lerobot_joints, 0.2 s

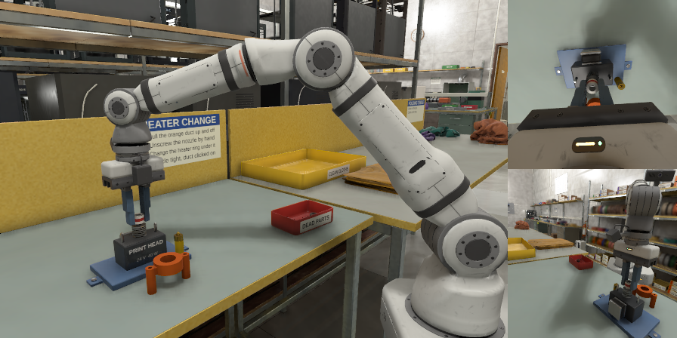R joints 1 34 73 0 72 36, 683 -7 109, 1 0 -100, -61 -80 -1, 21. Torso joints 481. Base. Camera 352 624 358, 13 -97 -22, -99 -13 -1
{"j1.pos": 0.8, "j2.pos": 34.5, "j3.pos": 73.1, "j4.pos": 0.3, "j5.pos": 72.1, "j6.pos": 36.4, "grip.pos": 19, "t1.pos": 481.4, "forward.pos": 0.0, "left.pos": 0.0, "turn_left.pos": 0.0}

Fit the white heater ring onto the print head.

{"j1.pos": 0.8, "j2.pos": 34.6, "j3.pos": 73.5, "j4.pos": 0.3, "j5.pos": 71.6, "j6.pos": 36.4, "grip.pos": 18, "t1.pos": 481.4, "forward.pos": -0.2, "left.pos": 0.0, "turn_left.pos": 0.0}
